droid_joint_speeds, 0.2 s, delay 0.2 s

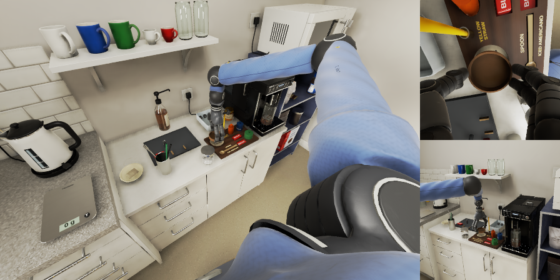R joints 102 61 -119 99 -71 3 -36, 721 -506 72, 0 0 -100, -96 29 0, 78, tips 0 -52 177, 15 49 178, -15 48 178. Torso joints 724. Base. Head -34 44. Camera 123 -56 743, 60 -41 -69, -57 -82 0

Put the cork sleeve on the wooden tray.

[0.00, 0.00, 0.00, 0.00, 0.00, 0.00, 0.00, 0.58, 0.000, 0.000, 0.000, 0.000, 0.000, 0.000, 0.000, 0.000, 0.000, 0.000, 0.000, 0.000, 0.00, 0.00, 0.00]
